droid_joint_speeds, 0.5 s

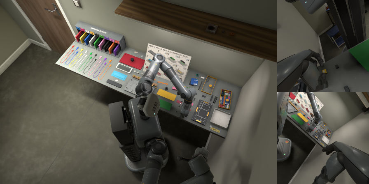R joints 96 141 -62 125 -44 91 144, 276 -317 1179, -4 -24 -97, 65 73 -21, 96, tips 17 -13 122, 29 106 123, 6 107 125, -18 107 121. L joints 58 72 -70 130 109 -57 -61, 370 92 812, 0 0 -100, 49 87 0, 8, tips 18 -29 107, 25 -64 109, 6 -44 75, -13 -40 67. Torso joints 579. Base. Camera 14 -427 2304, 2 48 -88, 98 -20 -8

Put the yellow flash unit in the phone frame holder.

[0.00, 0.00, 0.00, 0.00, 0.00, 0.00, 0.00, 0.00, 0.000, 0.000, 0.000, 0.000, 0.000, 0.000, 0.000, 0.000, 0.000, 0.000, 0.000, 0.000, 0.00, 0.00, 0.00, 0.00, 0.00, 0.00, 0.00, 0.99, 0.000, -0.010, 0.001, 0.000, 0.009, 0.000, 0.000, 0.000, 0.000, 0.000, 0.000, 0.000, 0.000, 0.000, 0.000, 0.000]
